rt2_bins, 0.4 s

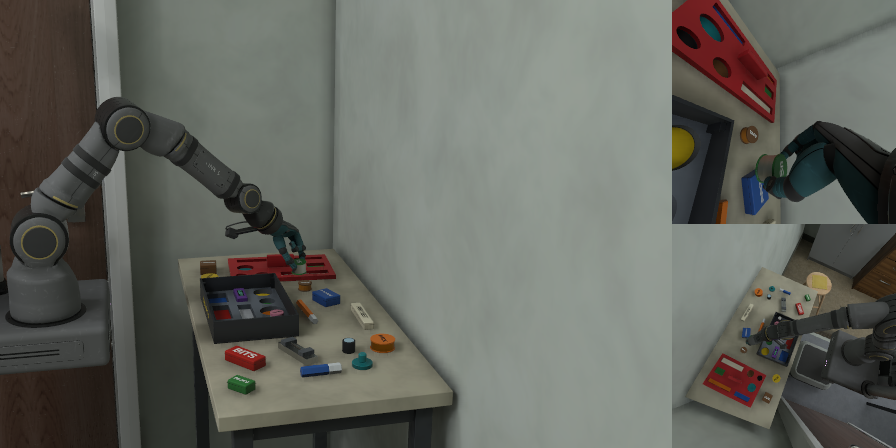R 592 157 89, 36 -22 -91, 66 74 8, 15, tips 13 20 104, 12 58 105, 5 37 55. Base. Camera 222 -1632 703, 24 93 -28, 97 -24 1

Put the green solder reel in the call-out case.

0 80 106 113 136 123 134 253 128 128 128 128 128 128 128 128 127 128 128 128
